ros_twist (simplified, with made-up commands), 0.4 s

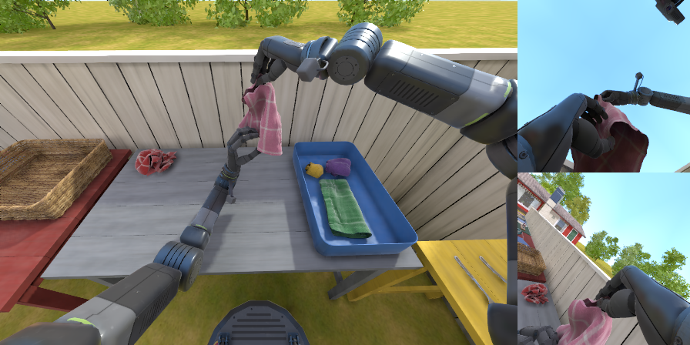R 572 3 1236, 43 51 -75, 48 57 67, 0, tips 14 43 124, 21 50 125, 4 50 126, -12 47 122, -27 49 110. L 538 2 1072, 19 -86 47, 10 -46 -88, 34, tips 15 -22 124, 21 -71 125, 4 -71 125, -12 -72 122, -28 -74 109. Base. Head 0 43. Camera 97 -1 1383, 70 0 -71, 0 -100 0

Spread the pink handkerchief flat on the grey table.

right_twist: {linear: {x: 0.000, y: 0.000, z: 0.000}, angular: {x: 0.00, y: 0.00, z: 0.00}}
right_gripper: {position: 0.000}
right_thumb: {thumb_x: 0.000, thumb_y: 0.000, thumb_z: 0.000}
right_index: {index_x: 0.000, index_y: 0.000, index_z: 0.000}
right_middle: {middle_x: 0.000, middle_y: 0.000, middle_z: 0.000}
right_ring: {ring_x: 0.000, ring_y: 0.000, ring_z: 0.000}
right_little: {little_x: 0.000, little_y: 0.000, little_z: 0.000}
left_twist: {linear: {x: 0.000, y: -0.001, z: -0.020}, angular: {x: 0.00, y: 0.00, z: 0.00}}
left_gripper: {position: 0.034}
left_thumb: {thumb_x: 0.000, thumb_y: 0.000, thumb_z: 0.000}
left_index: {index_x: 0.000, index_y: 0.000, index_z: 0.000}
left_middle: {middle_x: 0.000, middle_y: 0.000, middle_z: 0.000}
left_ring: {ring_x: 0.000, ring_y: 0.000, ring_z: 0.000}
left_little: {little_x: 0.000, little_y: 0.000, little_z: 0.000}
cmd_vel: {linear: {x: 0.000, y: 0.000}, angular: {z: 0.000}}
head: {pan: 0.00, tilt: 0.00}
